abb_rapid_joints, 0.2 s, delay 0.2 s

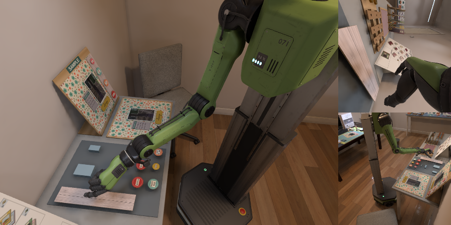R joints 12 -3 71 -11 -64, 648 -164 110, 68 -51 -53, 67 72 18, 48, tips 15 3 125, 15 90 126, 7 43 74, -10 40 66. Torso joints 855. Base. Camera 614 217 761, -43 -57 -69, -82 57 4
MoveAbsJ [12.2,-2.9,71.1,-11.4,-63.8], vmax, fine, tool0;
g_MoveTo 48.2;
Set_thumb [15.5,3.5,124.7];
Set_index [15.1,89.8,125.6];
Set_middle [6.6,43.4,74.2];
Set_ring [-9.7,40.4,65.5];
Set_torso [854.9];
Set_base [0.0,0.0,0.0];

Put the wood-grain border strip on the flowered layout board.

MoveAbsJ [16.2,-3.4,62.7,-13.0,-67.4], vmax, fine, tool0;
g_MoveTo 48.1;
Set_thumb [15.6,3.4,124.8];
Set_index [15.1,89.2,125.6];
Set_middle [6.6,43.5,73.7];
Set_ring [-9.7,40.7,64.8];
